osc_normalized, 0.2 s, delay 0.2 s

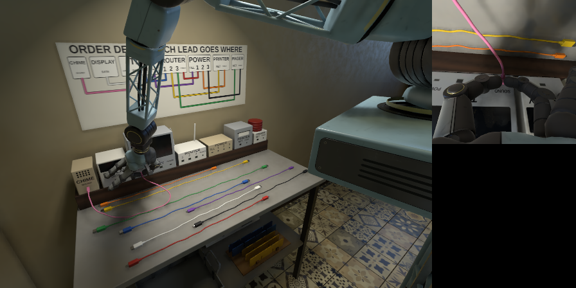R 851 269 899, 47 -5 -88, 15 99 2, 2, tips 0 -16 158, 30 126 156, 0 10 161, -30 127 155. Base. Camera 68 530 1366, 68 -62 -40, -68 -73 -2

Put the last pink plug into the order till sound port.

[-0.017, 0.002, 0.003, 0.000, 0.000, 0.000, 0.95, 0.000, -0.031, 0.016, 0.000, 0.000, 0.000, 0.000, 0.059, 0.031, 0.000, 0.000, 0.000, 0.000, 0.000, 0.000]
